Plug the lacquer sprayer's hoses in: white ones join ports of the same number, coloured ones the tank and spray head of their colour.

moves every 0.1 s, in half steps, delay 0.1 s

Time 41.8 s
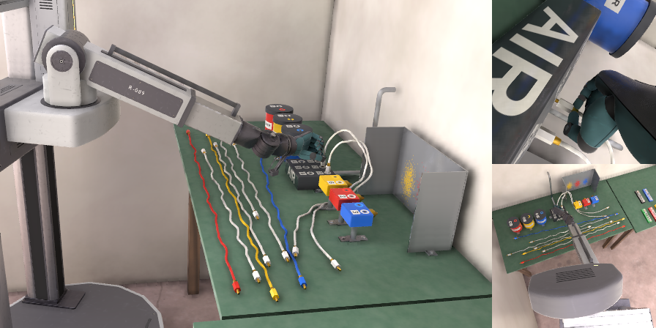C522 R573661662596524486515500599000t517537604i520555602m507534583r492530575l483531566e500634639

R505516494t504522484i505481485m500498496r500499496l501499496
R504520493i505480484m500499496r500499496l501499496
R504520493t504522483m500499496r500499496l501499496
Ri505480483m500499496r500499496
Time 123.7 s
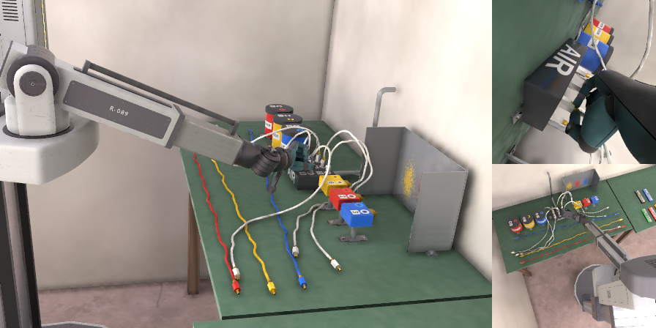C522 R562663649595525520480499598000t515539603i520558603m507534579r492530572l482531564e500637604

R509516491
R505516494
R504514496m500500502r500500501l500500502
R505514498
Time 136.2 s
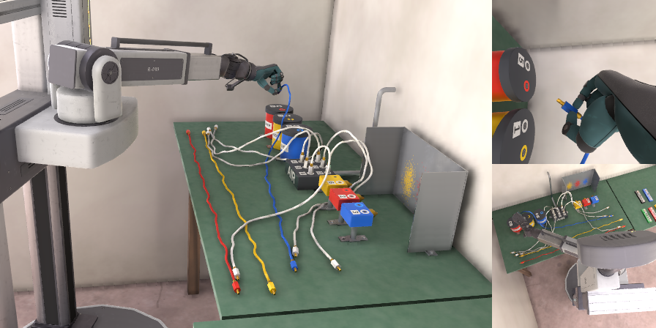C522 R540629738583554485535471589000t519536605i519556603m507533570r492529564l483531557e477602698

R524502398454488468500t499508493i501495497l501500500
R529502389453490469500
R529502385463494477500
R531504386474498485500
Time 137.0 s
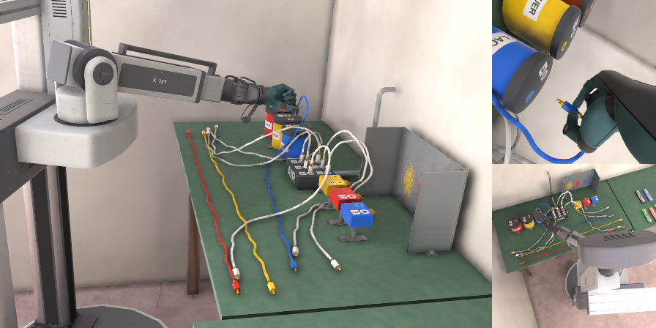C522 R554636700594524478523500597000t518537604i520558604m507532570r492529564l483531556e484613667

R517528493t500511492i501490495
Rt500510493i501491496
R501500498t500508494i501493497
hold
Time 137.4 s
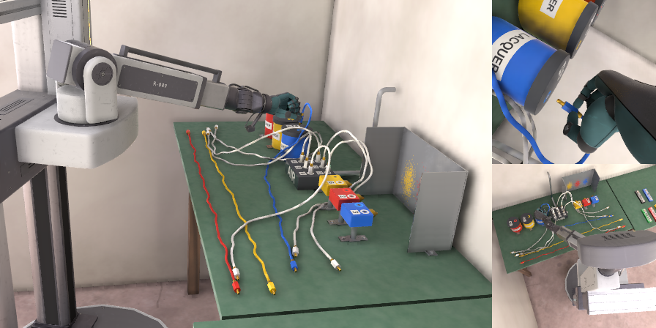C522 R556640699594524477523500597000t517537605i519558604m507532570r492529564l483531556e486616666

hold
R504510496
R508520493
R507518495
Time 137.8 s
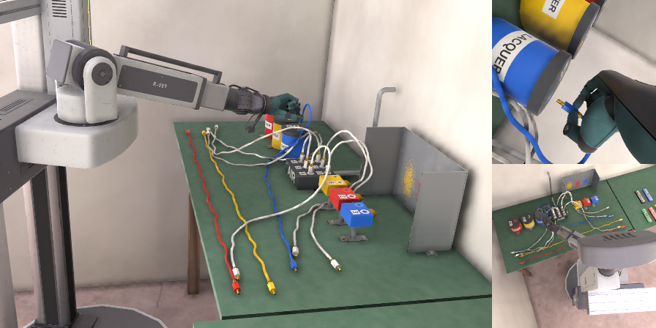C522 R556642699594524477523500597000t517537605i519558604m507532570r492529564l483531556e486618666

R504512497
R501508498
R501508498
R497508501
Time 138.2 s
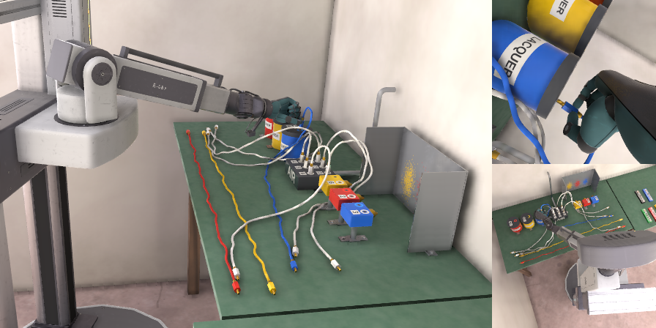C522 R556644699594524477523500597000t517537605i519558604m507532570r492529564l483531556e486620666

R495506502
hold
Rt502510493i502491495
Rt502511492i502490494
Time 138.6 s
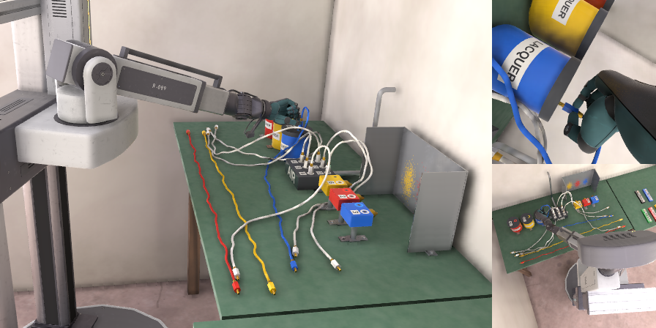C522 R556645699594524477523500597000t517537605i519558604m507532570r492529564l483531556e486620667

Rt502513491i502488493
Rt503514490i503487492
Rt502516488i502486490
Rt503517487i501485489
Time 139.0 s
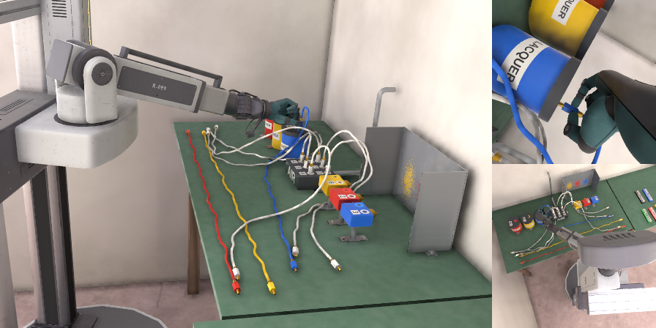C522 R556645699594524477523500597000t516537605i519557604m507532570r492529564l483531556e486620667

Ri503486490
hold
hold
hold
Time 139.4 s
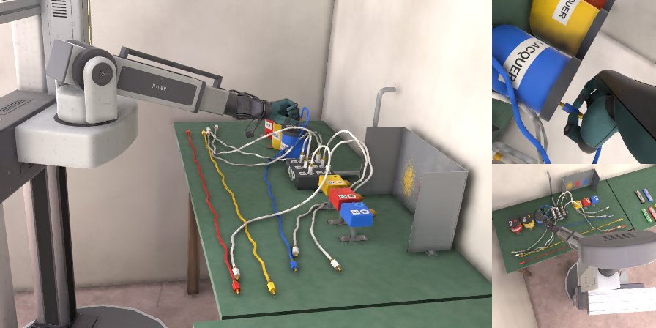C522 R556645699594524477523501597000t517537605i519557604m507532570r492529564l483531556e486620667

hold
R500502500t504520484i504483488m500500501l500500501
R501504498t506528474i507476478m500500502l500500502
R502508496t506530470i507474474m500500501l500500501
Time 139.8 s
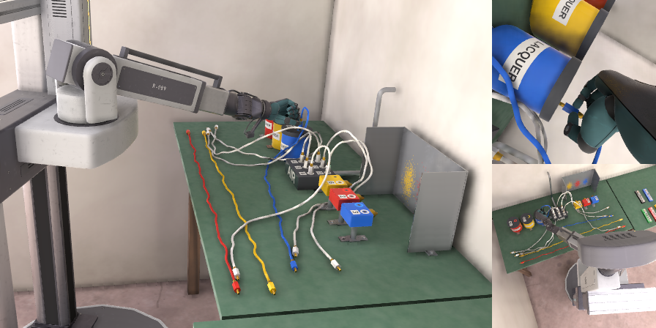C522 R555645699594524477523500597000t517537605i519557604m507532570r492529564l483531557e486621667

R503512495t507532468i508473472
R503514495l501500500
R504514493m500500499
R504518496
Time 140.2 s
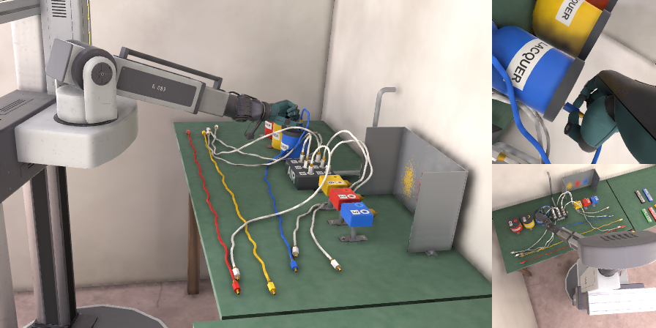C522 R556647698594524477523500597000t516539604i519559604m507532570r492529564l483531557e486622666

R504520496
R504520497t507529472i508471471
R504518497
hold
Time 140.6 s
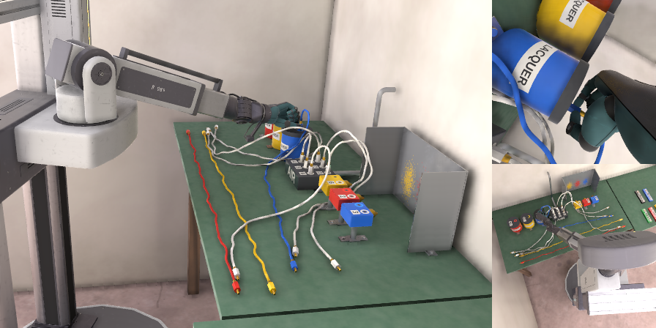C522 R556648698594524477523500597000t514540604i519560604m507532570r492529564l483531557e486623666

R504514496
hold
hold
R504506497t509525477i508471475r499500498l501500500
R503498499t508521481i507473479m500500499l500500499
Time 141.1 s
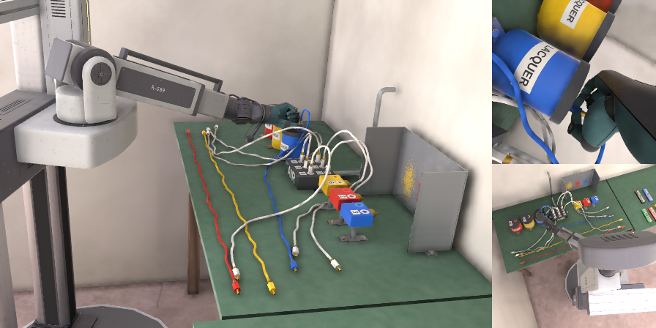C522 R555648698594525477523500597000t513541604i519561604m507532570r492529564l483531557e486623666

R503490499t507518485i505476483m500499498r500500497l500500498
R504480500t506514489i505480488m500499498r500499497l501500498
R507476499t504511492i503486492m500499498
R508472497t500508494i501491495
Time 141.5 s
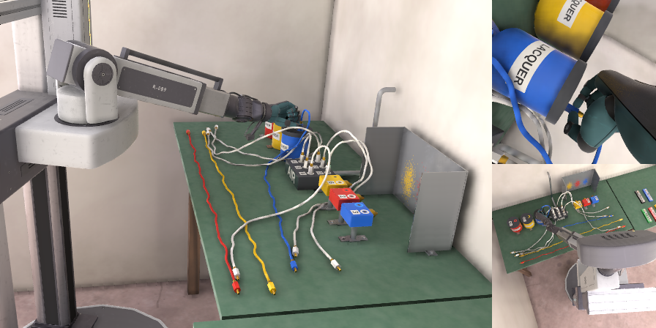C522 R556646699594525477523501597000t520537605i519557603m507531568r492528561l483531554e486621666

Rt497507495i501494497m500500501r500501500l500501501
Rt496506496i501495498m500501502
Rt500503498r499501501l501500503
Rm500501503r499501501l501500503
Rm500501505r499501503l501500505
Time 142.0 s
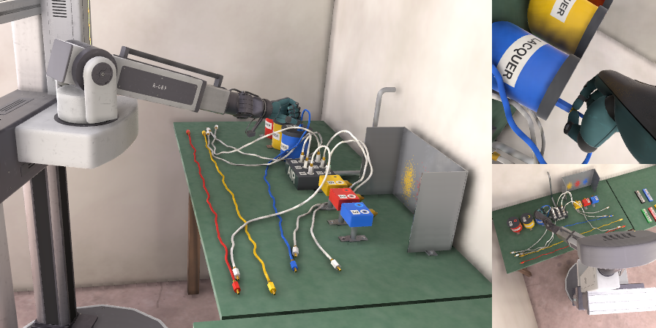C522 R556644699594524477523500597000t518538604i520555603m507532569r492529563l483531556e486620667

Rt500504498m500501507r500501505l501500507
Rm500501508r500501506l501500507
R504502496m500501507r500501505l500501506
R505506494m500501505r499500503l500501505
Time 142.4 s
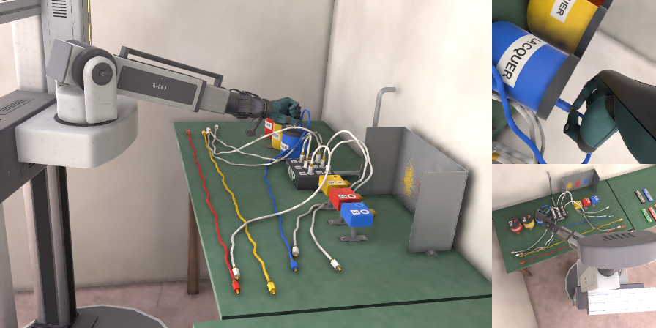C522 R556644699594524477523500597000t518538604i520555603m507533577r492530570l483531562e486620667

R508510493r499500502
R509512491m499501502
hold
R508512493
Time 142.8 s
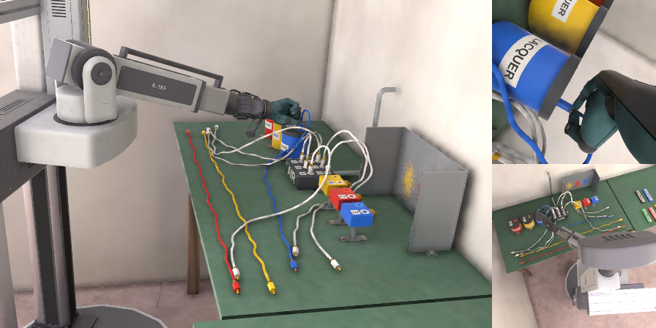C522 R556645699594524477523500597000t517539603i519556602m507534581r491530573l482531565e487620666

hold
hold
R504506496t501502499i500496499m500500501r500500501l501500502
R502502496t501497500i500502501m500501503r500501502l500501502
R502500496t501492502i499508502r500501503l500501502
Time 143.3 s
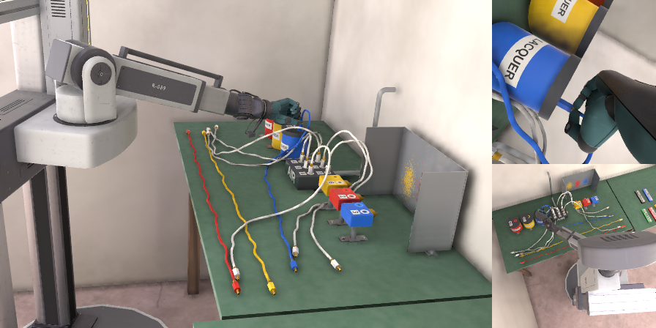C522 R556645699594525477523500597000t517539603i519556603m506534582r491530574l482531566e487620666

R496500498t500490502i498510502m500501503r500501503l500501502
R470496505t500490503i498510503m500501503l500501502
R439486514t500495500i499505501l500500503
R417464519t500499499
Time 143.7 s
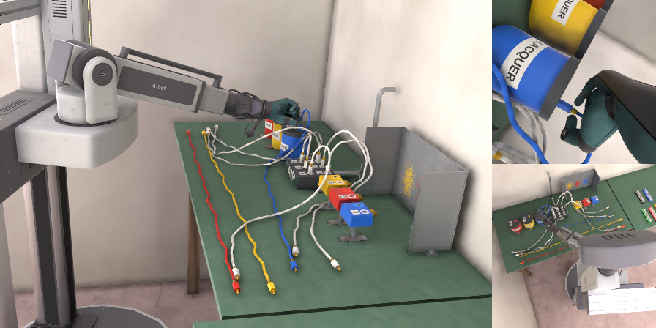C522 R552644700594524477523500597007t517529605i518567605m506536586r491531578l482532568e480619667

R411442520502500501500i500499500
R424422522512500504500i500499500
R438418529522502509500
R432454546534504522500
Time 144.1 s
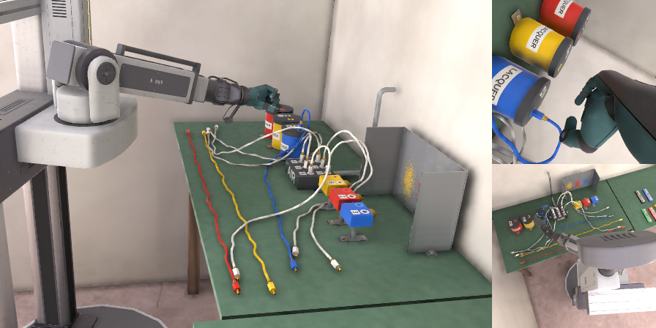C522 R534631705594527479524495597008t517529604i518567605m506536587r491532578l482532570e465606669

R419502562543506535500
R416530569549512545500
R417540570550516552500
R424540567548520556500
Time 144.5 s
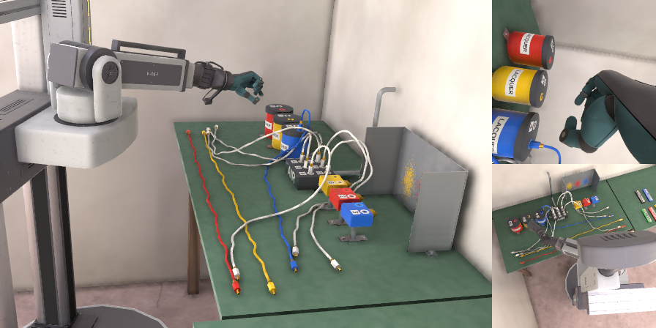C522 R516632719580558486535472589007t517529604i518567605m506536587r491532578l482532570e454602679

R427540564547522557500
R428540562545526558500
R429540561541528561500
R428542562537528564500
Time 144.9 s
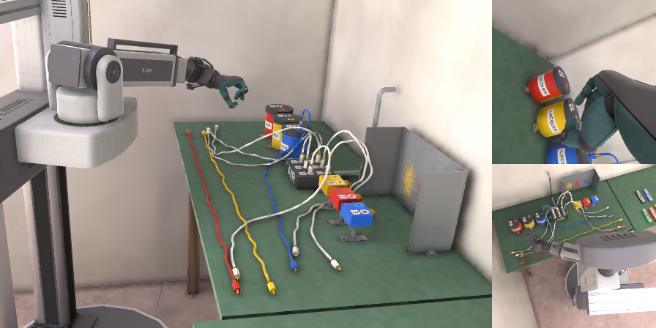C522 R498643734547588500564466569007t517529604i518567605m506536587r491532578l482532570e449601691

R427544564533530564500
R426548566527530563500
R427552564521528560500
R443558554513524549500
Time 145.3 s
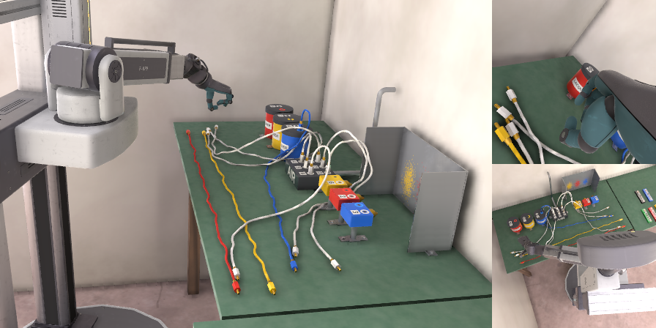C522 R480654749504599516589489545007t517529604i518567605m506536587r491532578l482532570e446603703

R462566544506520541500
R481564529501514530500
R494552517500510518500
R501530507
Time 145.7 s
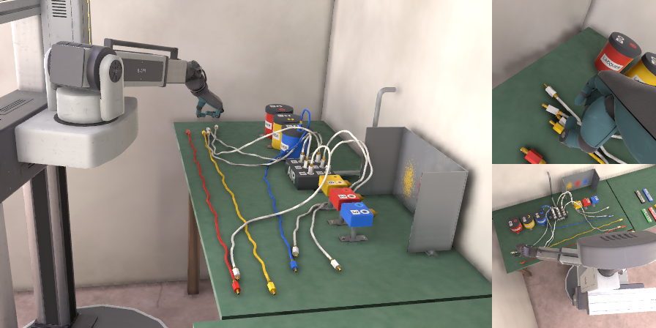C522 R471667758481596521594512532007t517529604i518567605m506536587r491532578l482532570e448612712

hold
hold
hold
hold
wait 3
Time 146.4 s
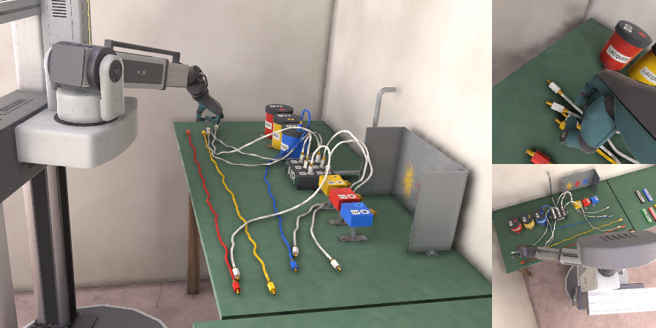C522 R471670759479596521594514531007t517529604i518567605m506536587r491532578l482532570e449613713

hold
R507516513499496502500t500503500i500497499
R511534528497492501500t501505498i501494497m500500499r500499498l501500500
R511544528498490499500t500501500i500499500m500501500r500500499l500500501
R508544515500492500500t500501499i500498499
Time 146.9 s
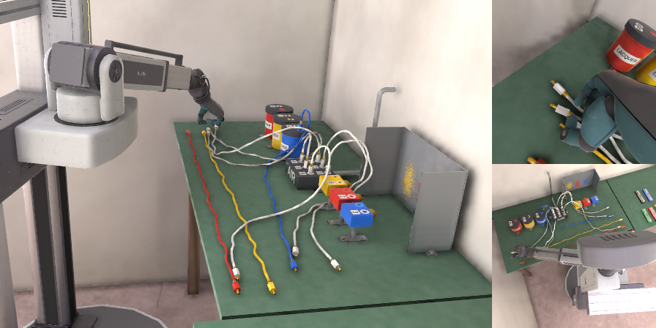C522 R473677764478596519592514536003t518532603i518564604m506536586r491531578l482532570e451618717

R504534504t501508497i502491496m500499498r500499497l501500498
R503524499t500499501i500500501m500500501r499500500l500501501
R501512498t500498501m500500501r500500501
Rt499496502r500500501
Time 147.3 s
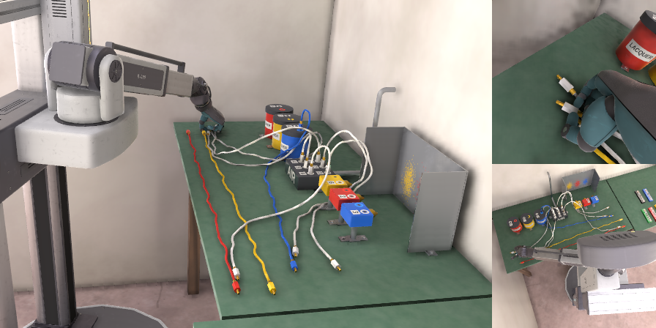C522 R473681764478596519592514537001t518533603i519562604m506536586r491531578l481532570e452623718

Ri499504501
Rt499498502l501500500
hold
hold
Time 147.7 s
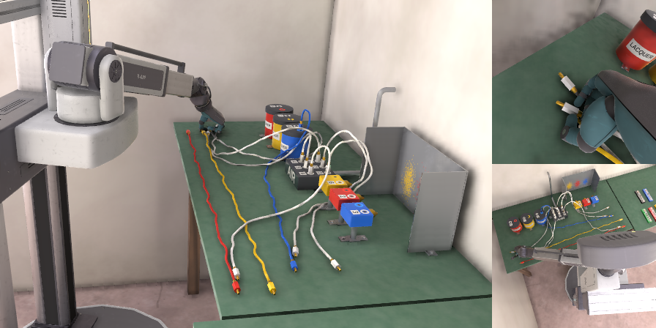C522 R473682764478596519592514537003t518532604i518563604m506536587r491531578l482532570e452623718

Ri499503501
Rt499501500i500499501
Rt499504500i500496500
Rt500505500
Ri501496500
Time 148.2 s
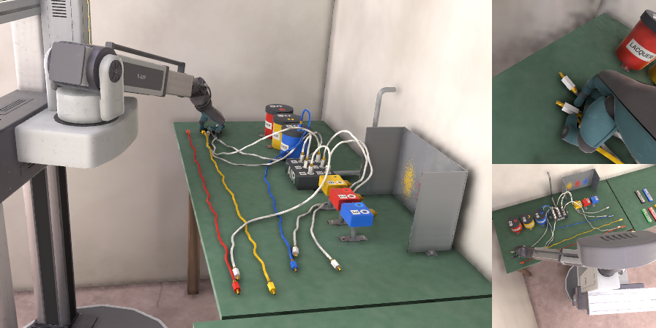C522 R473682764478596519592514537001t518533604i518561604m506536587r491531578l482532570e452623718

Rt499500499i500499499
Rt500502498i501496498m500499498r500500498l501500499
Rt500506496i501493496m500498496r500499496l501499496
Rt500508496i501492496m500498496l502499496
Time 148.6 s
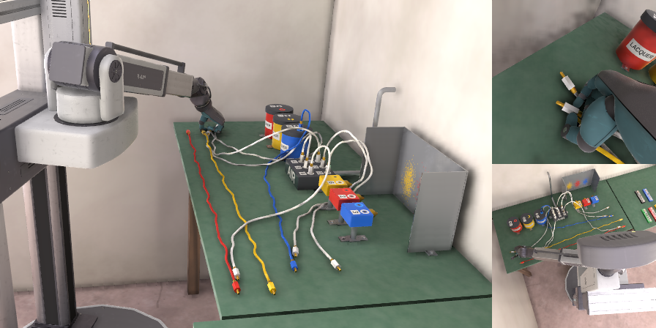C522 R473682764478596519592514537000t518534604i519560604m506536586r491531578l482532570e452623718

R502496496t500508496i501492496m500498496r500499496l502499496
R502490496t500508496m500498496r500499496l502500496
R501482498m500498496r500499496l501499496
R501476498t500506497i501496498m500499496r500499496l501499496
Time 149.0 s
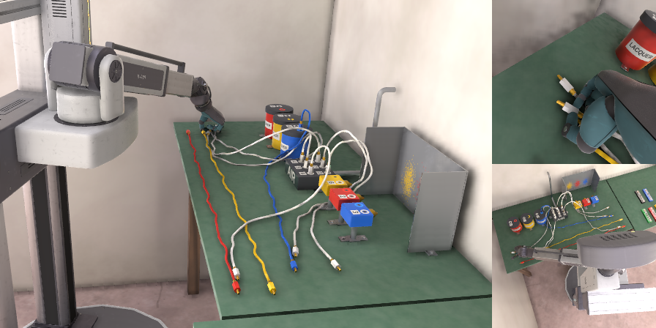C522 R473681764478596519592514537000t518535604i519557603m507533581r492530573l484531564e452621718

R501472498t500504498i501497499m500499496r500499496l500499496
R501466498m500499496r500499496l500500498
R501466498m500500497r500500496l500501499
R503480499m500500498
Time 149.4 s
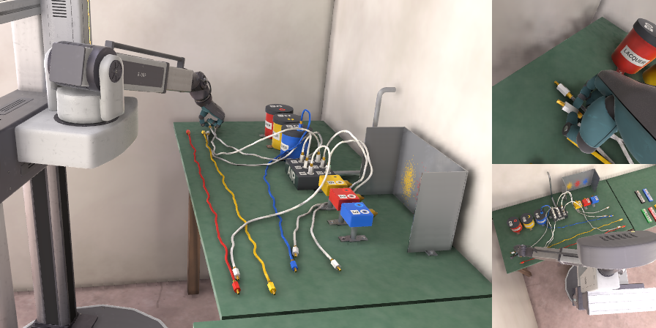C522 R473674764478596519592514537000t518536605i520558604m507532576r492529569l483530560e452616718

hold
hold
hold
hold
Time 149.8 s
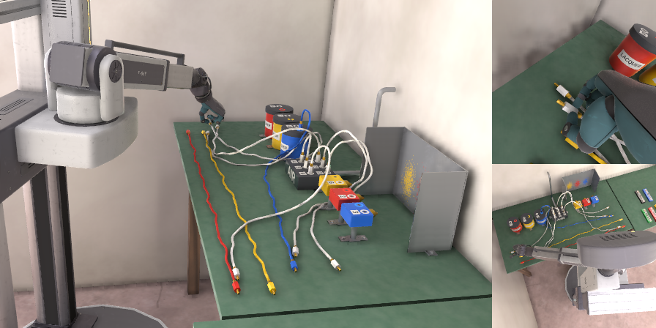C522 R473673764478596519592514537000t518536605i520558604m507532575r492529568l483531559e452615718

hold
hold
hold
R504460497503492490500t500504497i500496498m500501499r500500498l500500502
R510420494505484476500t501507496i501494496m500501498r500500497l500500501
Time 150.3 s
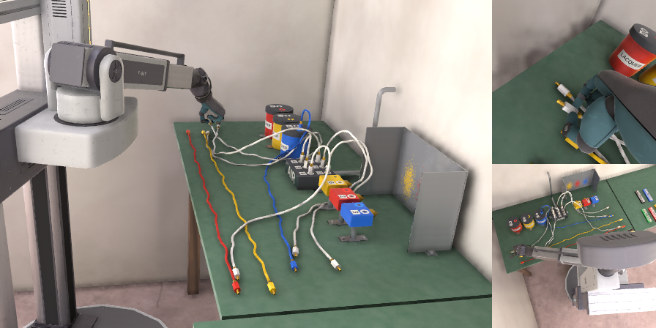C522 R473672764478596519592513537000t518536605i520558604m507532575r492529568l483531559e451613717

R530402486505482464500i501493496m500500497l501500499
R550402480499482457500t501509494i502492495r500500496
R568406476496480451500t500511493i501491494m500500498l501500499
R576416473491480446500t500512492i501489493m500500498
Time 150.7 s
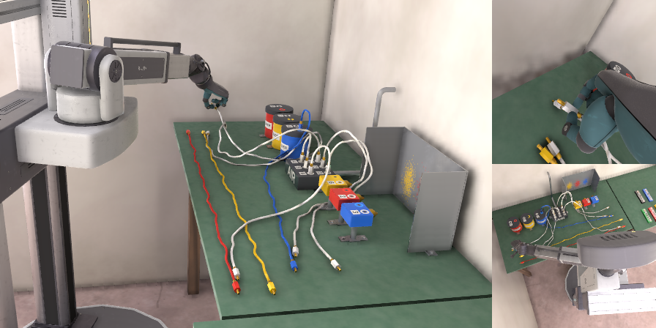C522 R484649761507598518584484552000t519536605i520557603m507532572r492529565l483531557e451600710

R580428466487480446500t501514491i502488492
R582438461482480446500t501516489i503487491
R586452454476482445500i501487491
R585464451473484446500i503487491
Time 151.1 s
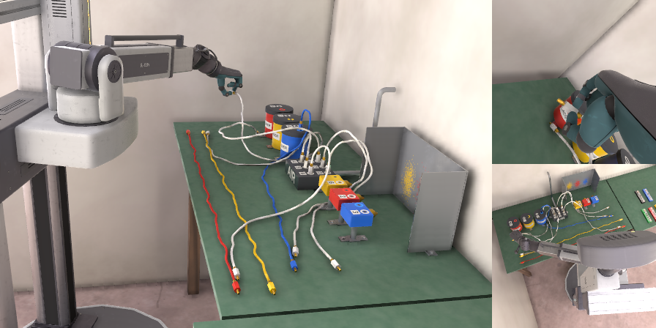C522 R500636754539592511567464565000t519536605i519557603m507533570r492529565l483531557e456596703

R585476447472486450500r500500498
R585484442466488452500
R586488440463488452500
R588492437463488454500
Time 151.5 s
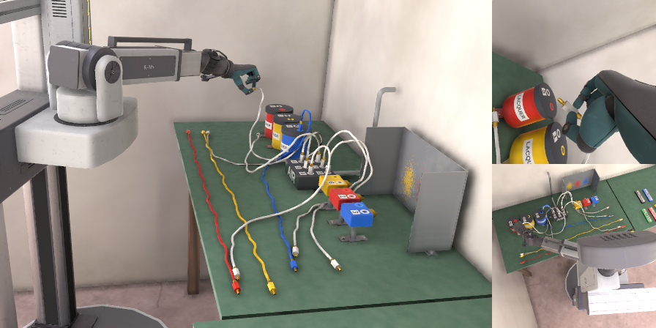C522 R520631742569572497545461580000t519536605i519557603m507532570r492529565l483531557e465600695

R589496431459490457500
R590496424457494461500
R583496414458496463500t500512491i502491494l500500499
R570502410460496469500t500510493i502493496
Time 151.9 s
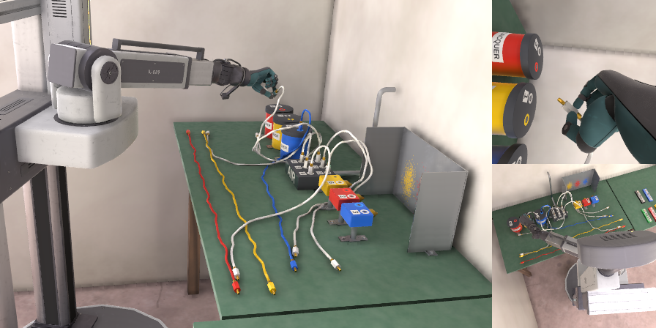C522 R542629724590541483527479594000t519536605i519557603m507532570r492529564l483531557e476605685

R556522421463496477500t499508494i501495497m500500499
R544544439467498486500l501500501
R537552463479500494500
R529546483492500498500i501493496
